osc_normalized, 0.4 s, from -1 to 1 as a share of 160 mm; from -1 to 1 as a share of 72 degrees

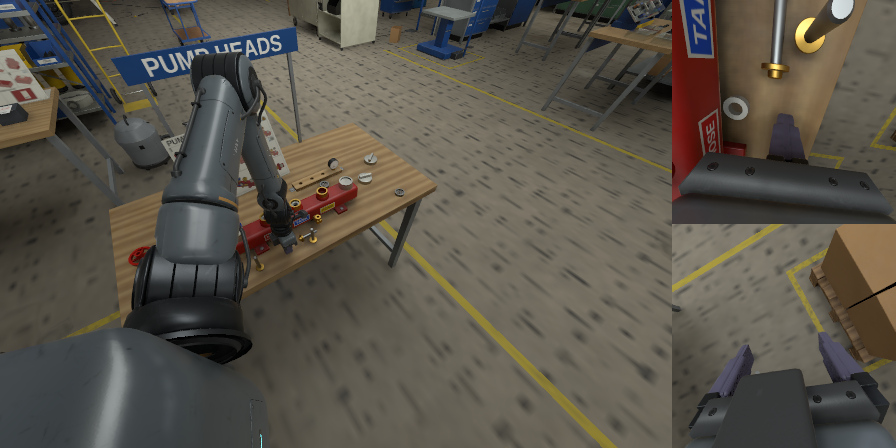R 349 -219 848, 48 0 -88, 0 -100 0, 94. L 136 579 841, 0 1 -100, 32 -95 -1, 0. Base. Head 75 52. Camera 180 73 1594, 16 60 -78, 96 -26 0

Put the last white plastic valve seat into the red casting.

[0.000, 0.000, 0.000, 0.000, 0.000, 0.000, -1.00, -0.002, 0.002, 0.091, 0.000, 0.000, 0.000, 1.00, 0.000, 0.000, 0.000, 0.000, 0.000]
